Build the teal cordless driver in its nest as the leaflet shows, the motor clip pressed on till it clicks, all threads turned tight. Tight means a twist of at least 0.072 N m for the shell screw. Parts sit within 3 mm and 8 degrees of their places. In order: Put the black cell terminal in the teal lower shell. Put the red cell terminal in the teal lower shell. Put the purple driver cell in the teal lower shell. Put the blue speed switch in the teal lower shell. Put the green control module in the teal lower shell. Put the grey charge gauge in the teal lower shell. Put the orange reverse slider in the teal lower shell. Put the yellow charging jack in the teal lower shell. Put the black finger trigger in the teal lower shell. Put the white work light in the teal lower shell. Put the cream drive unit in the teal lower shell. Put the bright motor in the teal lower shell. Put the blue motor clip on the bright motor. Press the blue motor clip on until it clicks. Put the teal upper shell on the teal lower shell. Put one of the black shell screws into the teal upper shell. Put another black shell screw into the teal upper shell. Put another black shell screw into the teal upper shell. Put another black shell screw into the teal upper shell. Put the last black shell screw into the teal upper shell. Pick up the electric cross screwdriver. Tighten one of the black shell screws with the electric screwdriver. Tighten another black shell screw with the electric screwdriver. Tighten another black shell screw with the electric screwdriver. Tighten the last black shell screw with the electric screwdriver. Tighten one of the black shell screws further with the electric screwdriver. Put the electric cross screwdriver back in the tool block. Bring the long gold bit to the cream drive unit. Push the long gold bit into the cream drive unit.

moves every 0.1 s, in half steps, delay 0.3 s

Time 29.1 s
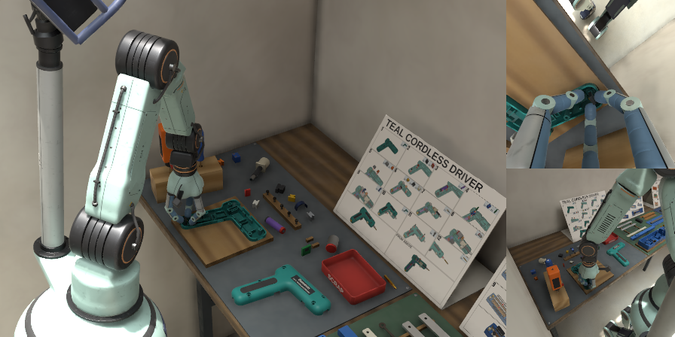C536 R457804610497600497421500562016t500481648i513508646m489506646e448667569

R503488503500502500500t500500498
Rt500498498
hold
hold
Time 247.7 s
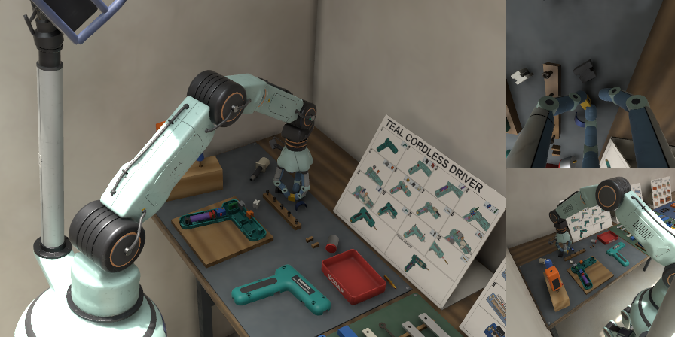C536 R529808641499600493598503518020t500484647i520511647m487508647e480701589

R408486460503426501500
R403498458503420501500
R404500457502420499500
R404500457502422499500
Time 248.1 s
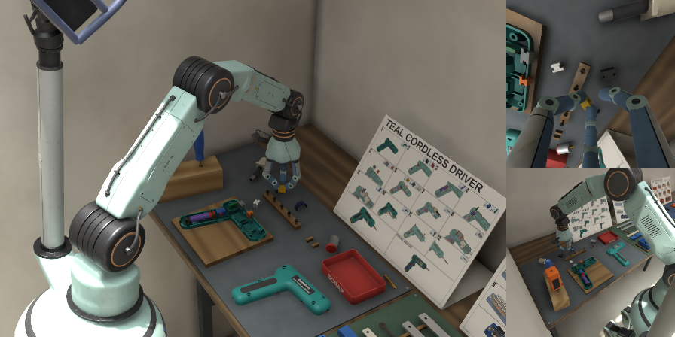C536 R518798637500600495588503547020t500484647i520511647m487508647e473688583

R404500457500422500500
R405500459500422500500
R405500459500422500500
R404500457499422498500
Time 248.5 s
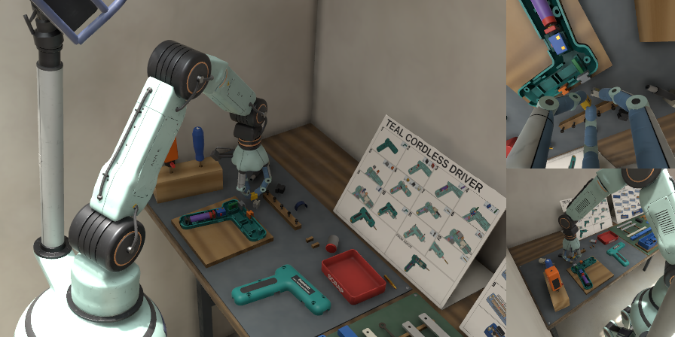C536 R497798628503600498546501589020t500484647i520511647m487508647e461675575

R404500457499422498500
R405502459499422498500
R408502460499426496500
R423506465499436496500
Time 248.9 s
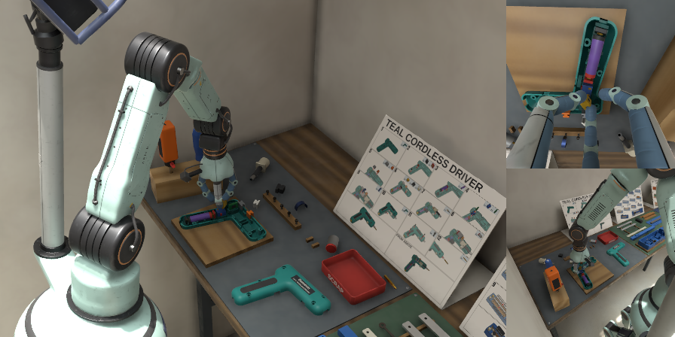C536 R476798619505600500488500599020t500484647i520511647m487508647e452667568

R437510470497448499500
R459518483498466501500
R480520493498482501500
R492514497
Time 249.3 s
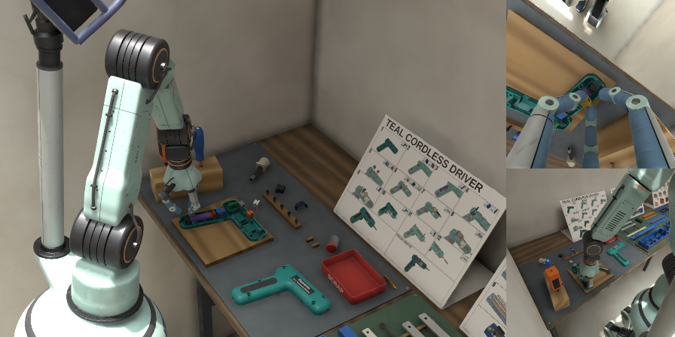C536 R456798611507600503437502578020t500484647i520511647m487508647e444663562

hold
hold
hold
hold
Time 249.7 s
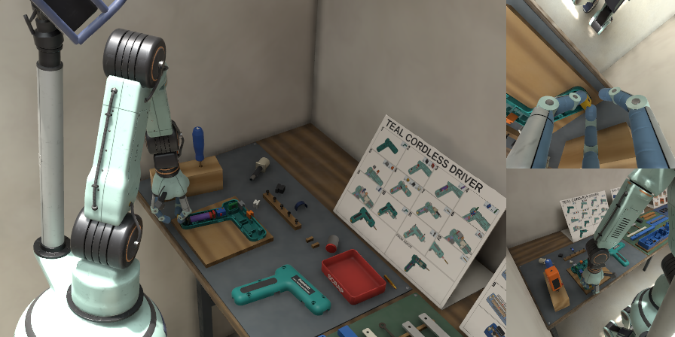C536 R451802608507600503425503566020t500484647i520511647m487508647e443663563

R503504501
R503506503498500501500
hold
R500504500498500501500
hold
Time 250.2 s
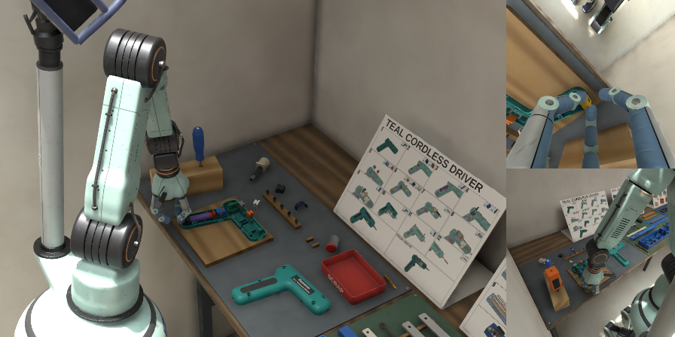C536 R451802608506600503425503566020t500484647i520511647m487508647e443663564

R500504500
hold
R500502500
R500502500
